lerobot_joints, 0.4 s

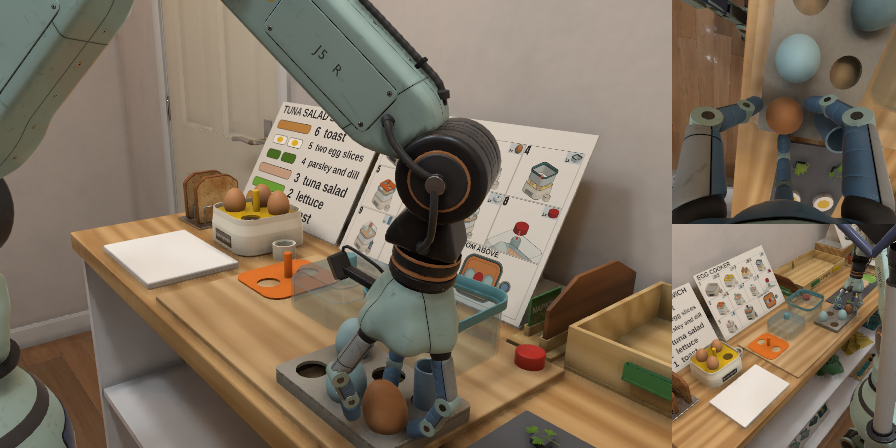R joints 50 30 99 14 58 -42, 306 -341 52, -4 22 -97, 95 -30 -10, 55, tips 0 -35 147, 31 18 147, -31 18 147. Torso joints 280. Base. Camera -43 -716 395, 58 76 -30, 80 -60 0
{"j1.pos": 50.5, "j2.pos": 30.3, "j3.pos": 98.8, "j4.pos": 14.5, "j5.pos": 58.2, "j6.pos": -41.9, "grip.pos": 39, "thumb_x.pos": 0.0, "thumb_y.pos": -35.1, "thumb_z.pos": 146.6, "index_x.pos": 30.9, "index_y.pos": 17.9, "index_z.pos": 146.7, "middle_x.pos": -31.0, "middle_y.pos": 17.7, "middle_z.pos": 146.6, "t1.pos": 280.0, "forward.pos": 0.0, "left.pos": 0.0, "turn_left.pos": 0.0}

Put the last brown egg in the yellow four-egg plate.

{"j1.pos": 49.0, "j2.pos": 26.8, "j3.pos": 104.1, "j4.pos": 12.4, "j5.pos": 50.4, "j6.pos": -39.1, "grip.pos": 38, "thumb_x.pos": 0.0, "thumb_y.pos": -35.2, "thumb_z.pos": 146.6, "index_x.pos": 31.3, "index_y.pos": 17.4, "index_z.pos": 146.7, "middle_x.pos": -31.3, "middle_y.pos": 17.8, "middle_z.pos": 146.4, "t1.pos": 280.0, "forward.pos": 0.0, "left.pos": 0.0, "turn_left.pos": 0.0}
